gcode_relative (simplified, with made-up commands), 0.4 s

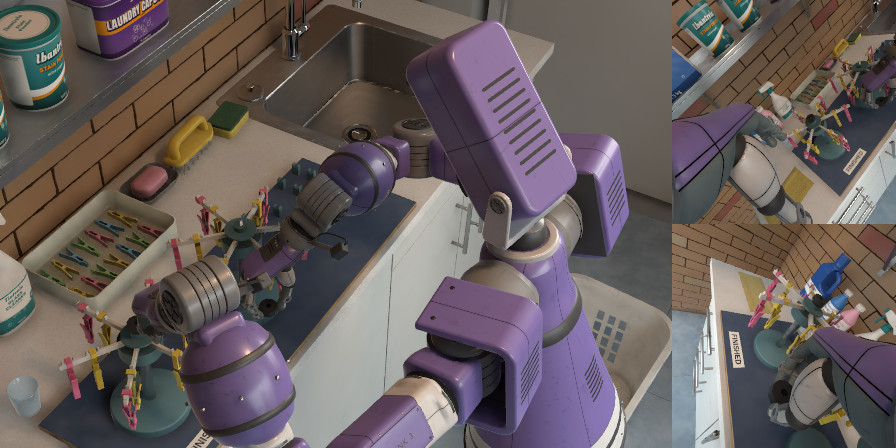R 395 83 186, 0 -1 -100, 66 75 0, 25, tips 15 27 124, 24 66 125, 6 67 125, -11 43 56. L 329 399 449, 0 0 -100, -92 39 0, 90, tips 15 6 124, 23 -99 125, 6 -99 125, -10 -40 66. Base. Camera -263 1072 1477, 35 -65 -68, -88 -48 1

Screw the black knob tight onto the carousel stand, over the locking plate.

T1 G91 G1 X50.2 Y-46.3 Z44.0 A0.0 B0.1 C15.5 S9.7
T2 G91 G1 X0.0 Y0.0 Z0.0 A0.0 B0.0 C0.0 S90.2
